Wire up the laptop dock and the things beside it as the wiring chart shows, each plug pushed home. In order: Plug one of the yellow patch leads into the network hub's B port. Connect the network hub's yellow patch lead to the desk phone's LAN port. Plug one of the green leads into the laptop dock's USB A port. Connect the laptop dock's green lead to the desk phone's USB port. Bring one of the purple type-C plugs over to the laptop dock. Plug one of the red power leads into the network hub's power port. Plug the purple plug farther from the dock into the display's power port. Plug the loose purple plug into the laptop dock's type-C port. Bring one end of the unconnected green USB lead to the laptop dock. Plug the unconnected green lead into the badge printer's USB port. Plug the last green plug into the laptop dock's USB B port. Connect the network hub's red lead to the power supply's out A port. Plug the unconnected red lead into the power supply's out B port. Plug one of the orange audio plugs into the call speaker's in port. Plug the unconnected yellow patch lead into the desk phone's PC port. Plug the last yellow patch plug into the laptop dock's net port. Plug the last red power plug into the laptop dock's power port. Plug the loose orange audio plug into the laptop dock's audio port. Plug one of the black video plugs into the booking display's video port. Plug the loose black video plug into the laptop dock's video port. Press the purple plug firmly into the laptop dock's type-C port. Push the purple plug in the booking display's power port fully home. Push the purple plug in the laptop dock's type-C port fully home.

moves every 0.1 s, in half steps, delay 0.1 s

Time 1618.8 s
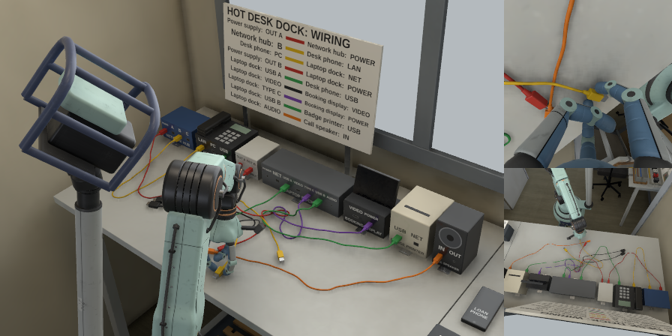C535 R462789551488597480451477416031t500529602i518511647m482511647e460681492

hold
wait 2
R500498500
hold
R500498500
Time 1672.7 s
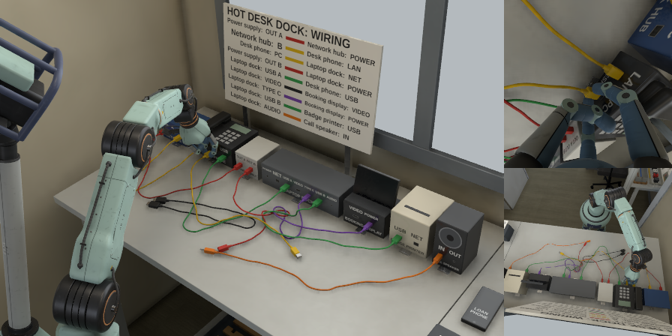C535 R445781668520595524561469573024t500529602i514509648m487509649e412705571

R501500502503500498500i483498493m517500492
R502502503503500498500
R502502503503500498500
Ri496494499m503495498
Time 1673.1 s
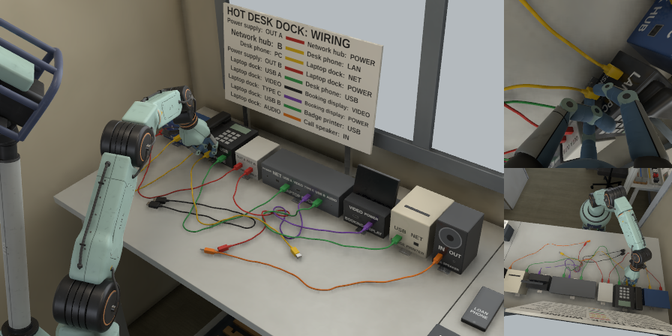C535 R445782669521594526561467572024t500529602i513510647m488510648e412704570

R501500502502500499500i494491498m505492496
Ri491489496m508490495
R500500500i487492495m511492494
Ri485497494m514496493
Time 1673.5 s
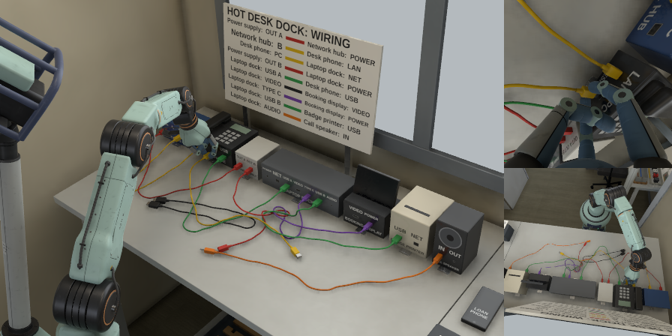C535 R446782669522594527561465572021t500529602i513501647m486502647e412704570

Ri484504493m517502493
hold
hold
hold
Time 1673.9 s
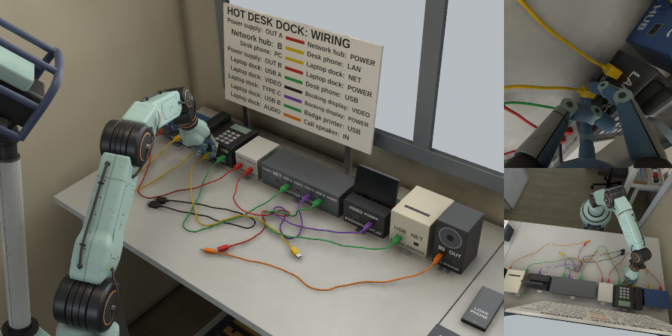C535 R446782669522594527561465572021t500529602i513503647m487504647e412704570

hold
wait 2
R495498496
R491498489
R488498484
